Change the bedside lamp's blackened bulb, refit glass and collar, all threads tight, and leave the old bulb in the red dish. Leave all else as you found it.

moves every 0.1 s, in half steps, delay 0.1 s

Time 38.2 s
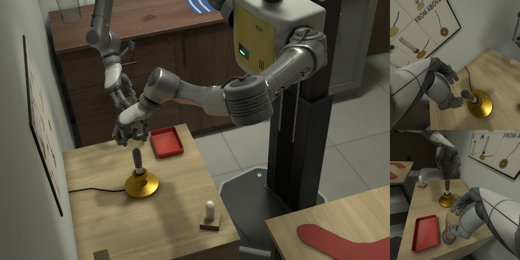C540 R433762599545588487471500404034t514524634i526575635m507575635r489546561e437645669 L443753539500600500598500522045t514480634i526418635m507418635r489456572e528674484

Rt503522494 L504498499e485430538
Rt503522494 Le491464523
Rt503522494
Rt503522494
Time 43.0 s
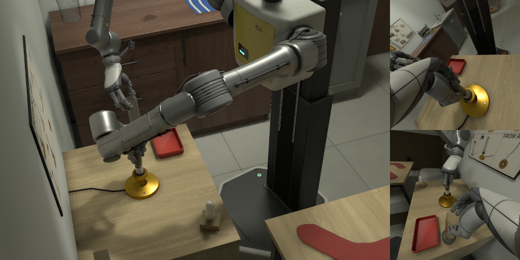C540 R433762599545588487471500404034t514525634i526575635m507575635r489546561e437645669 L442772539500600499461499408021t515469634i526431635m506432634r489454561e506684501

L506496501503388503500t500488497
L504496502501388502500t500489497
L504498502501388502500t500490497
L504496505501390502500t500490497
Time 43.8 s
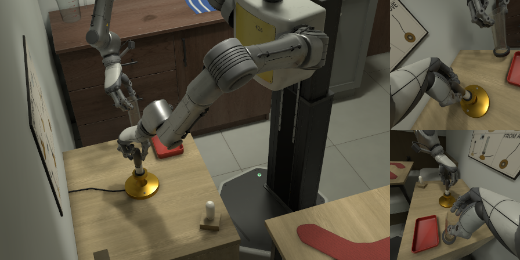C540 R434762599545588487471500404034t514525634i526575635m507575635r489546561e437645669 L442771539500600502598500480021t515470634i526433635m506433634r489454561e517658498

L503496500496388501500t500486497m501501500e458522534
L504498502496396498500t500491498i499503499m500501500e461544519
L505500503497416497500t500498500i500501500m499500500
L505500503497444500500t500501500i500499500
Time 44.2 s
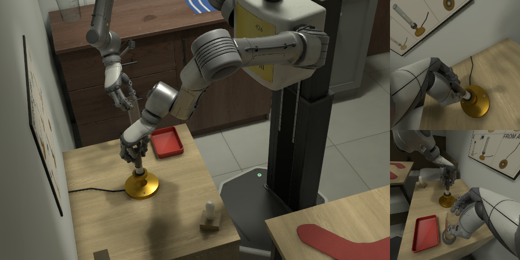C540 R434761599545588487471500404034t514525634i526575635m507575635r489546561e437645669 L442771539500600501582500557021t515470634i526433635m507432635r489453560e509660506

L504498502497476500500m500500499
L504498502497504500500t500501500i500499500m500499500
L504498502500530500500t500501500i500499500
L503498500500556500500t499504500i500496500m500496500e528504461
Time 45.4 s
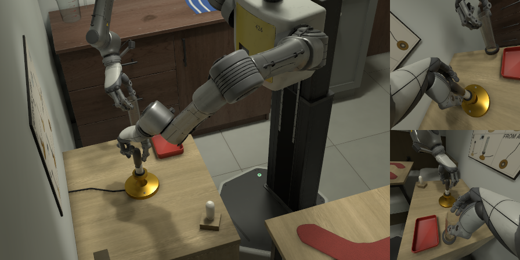C540 R434762599545588487471500404034t514525634i526575635m507575635r489546561e437645669 L443771540500600499584500445038t514476634i526423635m507422635r489456570e521664492

L503498497502610499500e452546527
L503498500502610499500e451570525
L503500497500612497500
L502500499500612497500e433570560
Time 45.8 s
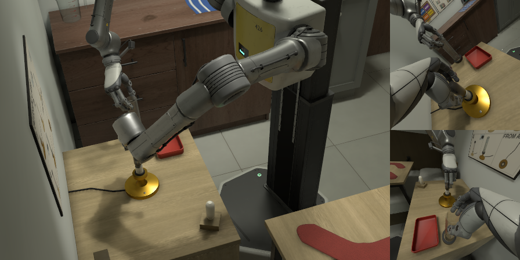C540 R433762599545588487471500404034t514525634i526575635m507575635r489546561e437645669 L443771540499600500526500403038t514476634i526423635m507422635r489457571e513672496

L500496503500610500500e431568570
L501498502499610498500t500499500i500502500m500501500
L504498502499610498500t500498500i500501500
L503496503499610498500t500501500i499500500m500499500
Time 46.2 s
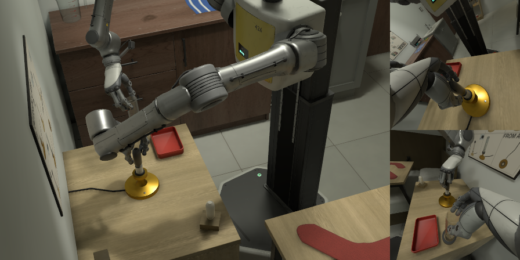C540 R433762599545588487471500404034t514525634i526575635m507575635r489546561e438645669 L443771539499600501437500422037t514476634i526423635m507422635r489457571e500684509

L503496503499612498500t500498500i500502500m500502500
L503496503499600498500t501495501i500504500m500505501
L503496503497564500500t501491501m500509501
L503496500497528500500t501496500i500504500m500504500
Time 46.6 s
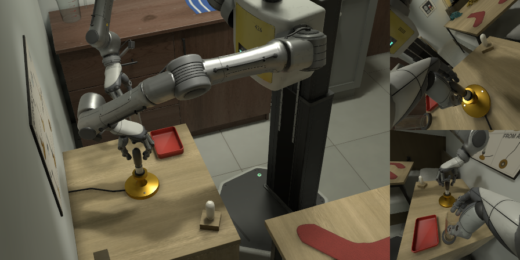C540 R433762599545588487471500404034t514525634i526575635m507575635r489546561e438645669 L443771539500600501401500483035t514475634i526425635m507423635r489457571e492685525

L503498500500498500500t501496500i500504500m500504500
L503498500500470500500t500495499i500502500m500502499e500514497
L504498499498432501500t501486496i499505498m499506497r500499497
L504498499498402501500t502479493i498508497m499509496r500500497
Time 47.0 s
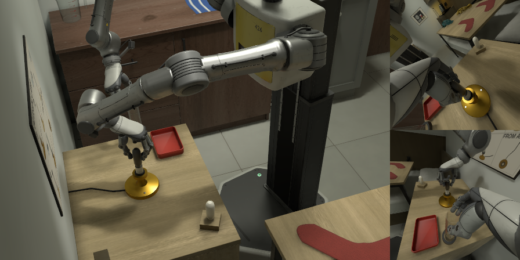C540 R433762599545588487471500404034t514525634i526575635m507575635r489546561e438645669 L443771540500600501400500493023t515469634i526430635m507430635r489457571e491684526

L504498499500390500500t501482494m499507497r500500497
L504496499503388500500t501481494i499509498m500508498r500500497
L506496501503388500500t501481494r500500497e558482416
L506496501501388502500t501481494r500499497
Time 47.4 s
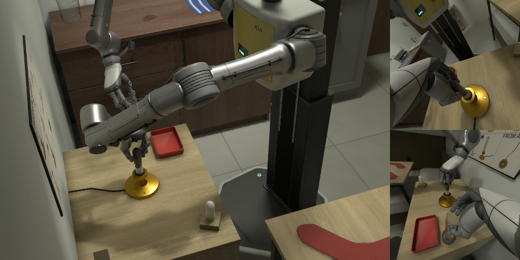C540 R433762599545588487471500404034t514525634i526575635m507575635r489546561e437645669 L442771539500600499434499425020t516467634i525430635m506431634r489457567e499685511

L506498501501388502500t501482495i499508498r500499497
L506498501501388502500t501484495i499507498m500506498r500499497
L504496502501388502500t500486496i499506498m500505498r500499497
L504498502501388502500t500487497i499505499m500504499r500499497
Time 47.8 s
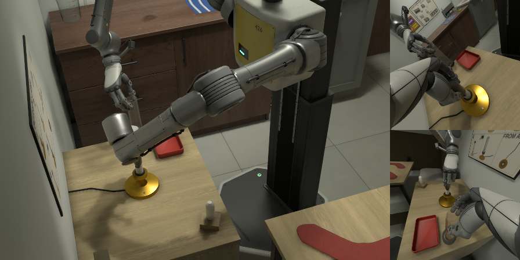C540 R433762599545588487471500404034t514525634i526575635m507575635r489546561e437645670 L442771539500600499511499401020t516468634i526431635m507432635r489455563e513677495

L504498502501388502500t500488497i499504499
L504498505500388503500t500489497m500503499r500499499
L502498506500390503500t500489497i499504499
L502498506501390502500t500490497i499503499
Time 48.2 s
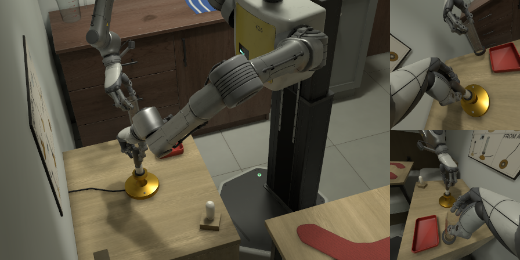C540 R434762599545588487471500404034t514525634i526575635m507575635r489546561e437645669 L443771539501600500581499442021t515468634i526431635m507432635r489454561e521665491

L501496504498388501500t500490497m500502499e459466554
L500496503497388500500t500489497e461504535
L504498502497388500500t500485496e458532527
L504498502496396498500t500490498
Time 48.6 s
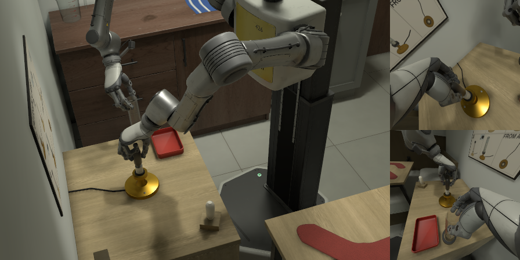C540 R434762599545588487471500404034t514525634i526575635m507575635r489546561e437645669 L442771539500600501599500510022t515470634i525432635m507432634r489454561e515658500

L504498502496416498500t500498500i500501500m500501500
L503498503497442500500t500501500i500501500m500500501
L503498503497470500500t500501500i500499500m500499500
Lt500501500
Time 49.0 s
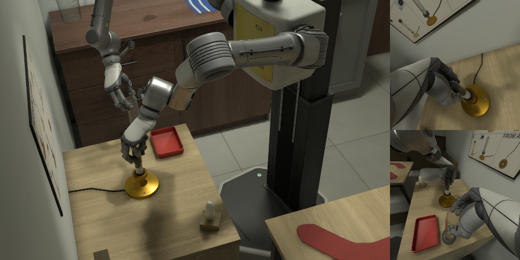C540 R433762599545588487471500404034t514525634i526575635m507575635r489546561e437645669 L443771539500600501570499571023t515470634i525431635m507431635r489454561e507661508

Lt500502500i500498500m500499499
Lt499504500i500496500m500496500
Lt499505500i500493500m500492500r500501504
L503498500r500502507
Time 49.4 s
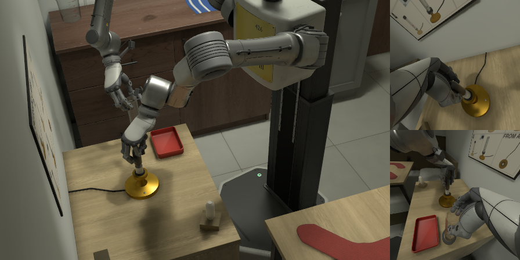C540 R433762599545588487471500404034t514525634i526575635m507575635r489546561e437645669 L443771539500600500564500577027t515473634i525429635m507429635r489454561e505661510

Lr500503507
L504498499500502500500i500499501r500501506
L503498500500522500500m500500501r500501504
L502498499501548502500e526502466
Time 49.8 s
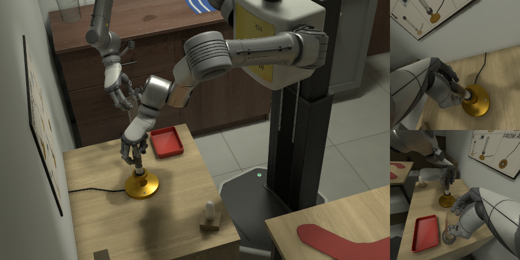C540 R433762599545588487471500404034t514525634i526575635m507575635r489546561e437645669 L443771540501600500565500576037t514476634i525423635m507422635r489457568e505661510

L503500497501576502500
L504500499501600502500e565528415
L506498498501610502500r500500501
L505498496501612502500i500499500
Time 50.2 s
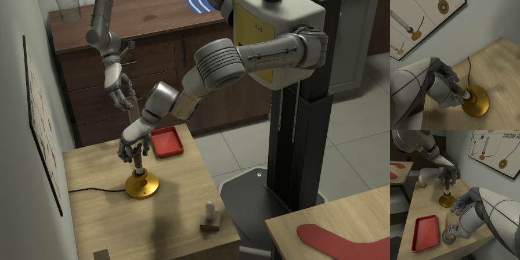C540 R433762599545588487471500404034t514525634i526575635m507575635r489546561e437645669 L442771540500600499590500543038t514476634i525423636m507422636r489457571e514663498

L503498497503610500500
L503496500503610500500
L501496502503612500500
L502498499503612500500e464516525
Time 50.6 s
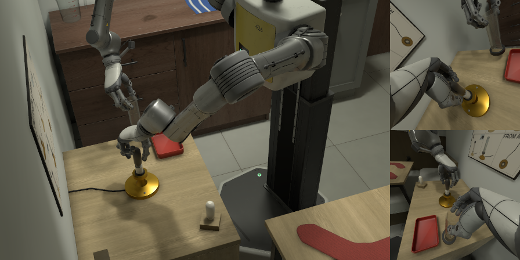C540 R434762599545588487471500404034t514525634i526575635m507575635r489546561e437645669 L443771539500600499593500462038t514476634i525422636m507422636r489457572e522664491

L502496499503610500500
L504498499502612499500e452564524
L503498500502612499500e446582529
L505502496499610498500e436582545
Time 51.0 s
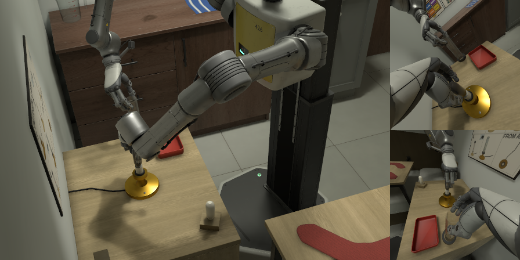C540 R433762599545588487471500404034t514525634i526575635m507575635r489546561e437645669 L442770540499600500524501403038t514476634i525422636m507422636r489457572e514670496

L503498500499610498500
L503498500499612498500
L503498503499612498500e435558585
L503498503499610498500t500498500i500502500m500502500
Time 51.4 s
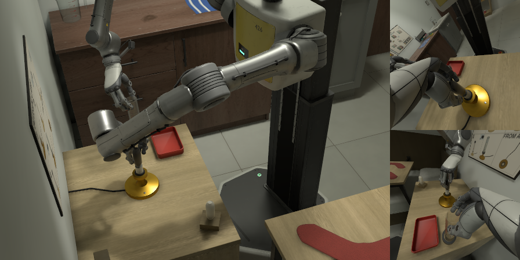C540 R433762599545588487471500404034t514525634i526575635m507575635r489546561e437645669 L443771539499600501445500417038t514476634i525422636m507422636r489457572e501682508

L503498500499610498500t500495499i500503499m500502499r500500499
L504496502499612498500t500498500i500502500m500501500r501500500
L504496502497612500500t501497500i500504500m500504500
L504496502497608500500t500495499m500503499r500499500
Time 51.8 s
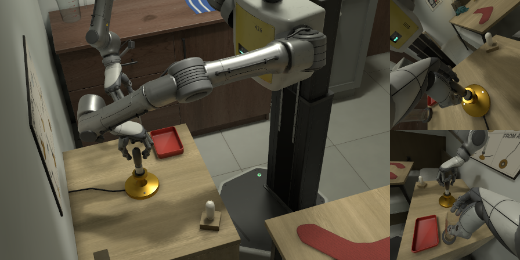C540 R433762599545588487471500404034t514525634i526575635m507575635r489546561e438645669 L443771539500600501401500484033t515473634i525424635m507424635r489457571e492686523

L504496502499580498500t500499500i500501500m500501500
L503498500499544498500t500498500i500503500m500502500
L503498500498508501500t500502501i500505500m500504501e495500512
L503498500498482501500m500505500e498510504
